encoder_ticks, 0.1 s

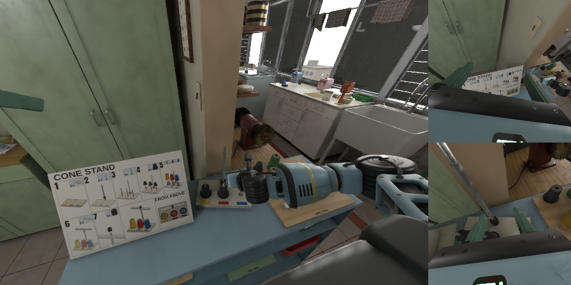R joints 84 53 -99 122 9 -72 -85, 525 -241 136, 84 -7 -54, -8 -100 0, 58. L joints 15 130 28 124 -70 35 31, 437 233 531, 78 -34 -53, -43 -90 -5, 110. Torso joints 499. Base. Head -17 34. Camera 122 -26 602, 79 -24 -56, -29 -96 0
3008,2652,924,3433,2145,1232,1079,58,2219,3528,2361,3462,1252,2447,2404,110,499,0,0,2048,1853,2439

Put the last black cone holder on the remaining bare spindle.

2999,2662,944,3399,2162,1181,1112,58,2219,3528,2362,3462,1252,2447,2404,110,499,0,0,2048,1854,2439
